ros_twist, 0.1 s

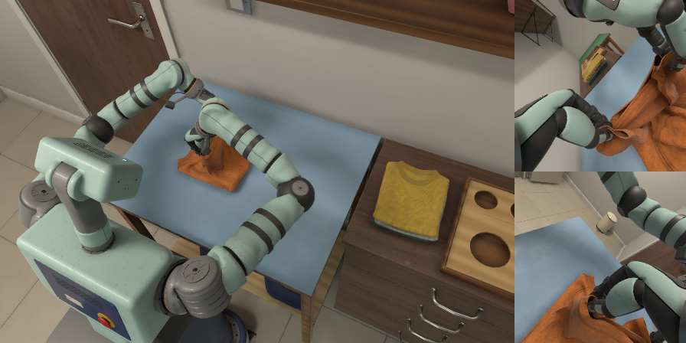R 474 29 145, 1 -10 -100, -2 99 -10, 0, tips 12 30 105, 18 42 105, 4 43 106. L 603 37 145, 6 -14 -99, -8 99 -15, 0, tips 12 -30 105, 18 -41 105, 3 -39 106. Base. Camera -49 -536 1125, 45 32 -83, 46 -88 -10

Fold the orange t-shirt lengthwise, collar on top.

right_twist: {linear: {x: 0.000, y: 0.071, z: -0.054}, angular: {x: -0.18, y: 0.05, z: 0.07}}
right_gripper: {position: 0.000}
right_thumb: {thumb_x: 0.000, thumb_y: 0.000, thumb_z: 0.000}
right_index: {index_x: 0.000, index_y: 0.000, index_z: 0.000}
right_middle: {middle_x: 0.000, middle_y: 0.000, middle_z: 0.000}
left_twist: {linear: {x: -0.006, y: 0.069, z: -0.047}, angular: {x: -0.18, y: -0.02, z: -0.07}}
left_gripper: {position: 0.000}
left_thumb: {thumb_x: 0.000, thumb_y: 0.000, thumb_z: 0.000}
left_index: {index_x: 0.000, index_y: 0.000, index_z: 0.000}
left_middle: {middle_x: 0.000, middle_y: 0.000, middle_z: 0.000}
cmd_vel: {linear: {x: 0.000, y: 0.000}, angular: {z: 0.00}}
